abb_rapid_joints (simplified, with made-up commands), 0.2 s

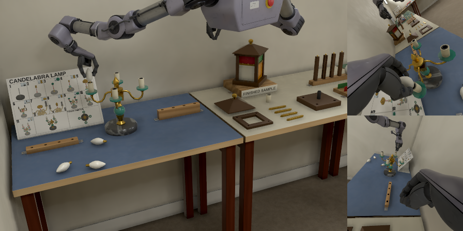R joints 4 47 129 83 -83 -6, 395 -256 376, -21 25 -94, 66 75 5, 0, tips 15 41 124, 21 52 125, 5 49 125, -12 41 60, -27 39 55. L joints 60 19 33 45 -107 -108, 591 375 294, 0 0 -100, 14 99 0, 27, tips 16 -26 124, 22 -67 125, 5 -68 125, -12 -43 56, -28 -40 50. Torso joints 710. Base. Camera -1017 1212 831, 71 -58 -40, -65 -76 -5
T_ROB_R: MoveAbsJ [4.0,47.3,128.7,82.8,-82.9,-6.0], v10, fine, tool0;
T_ROB_R: g_MoveTo 0.0;
T_ROB_R: Set_thumb [14.9,41.2,124.0];
T_ROB_R: Set_index [20.8,51.6,125.2];
T_ROB_R: Set_middle [5.0,49.0,124.8];
T_ROB_R: Set_ring [-11.6,41.4,60.2];
T_ROB_R: Set_little [-27.3,38.6,55.0];
T_ROB_L: MoveAbsJ [59.5,19.1,33.2,44.5,-107.4,-107.6], v10, fine, tool0;
T_ROB_L: g_MoveTo 27.0;
T_ROB_L: Set_thumb [15.8,-25.6,124.5];
T_ROB_L: Set_index [22.3,-67.5,125.1];
T_ROB_L: Set_middle [5.0,-67.6,125.4];
T_ROB_L: Set_ring [-11.8,-42.8,55.8];
T_ROB_L: Set_little [-27.7,-40.0,50.5];
Set_torso [709.6];
Set_base [0.0,0.0,0.0];

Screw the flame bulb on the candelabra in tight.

T_ROB_R: MoveAbsJ [4.0,47.4,128.8,82.8,-82.9,-5.9], v10, fine, tool0;
T_ROB_R: Set_thumb [15.8,45.1,122.9];
T_ROB_R: Set_index [20.8,49.3,124.5];
T_ROB_R: Set_middle [5.0,48.7,123.9];
T_ROB_R: Set_ring [-11.5,41.4,60.3];
T_ROB_R: Set_little [-27.3,38.6,55.1];
T_ROB_L: MoveAbsJ [53.7,20.5,44.1,49.0,-107.1,-97.7], v300, fine, tool0;
T_ROB_L: g_MoveTo 27.3;
T_ROB_L: Set_thumb [15.0,-25.8,124.4];
T_ROB_L: Set_index [22.3,-68.1,124.9];
T_ROB_L: Set_middle [5.0,-68.4,125.2];
T_ROB_L: Set_ring [-11.6,-42.9,55.9];
T_ROB_L: Set_little [-27.5,-40.1,50.4];
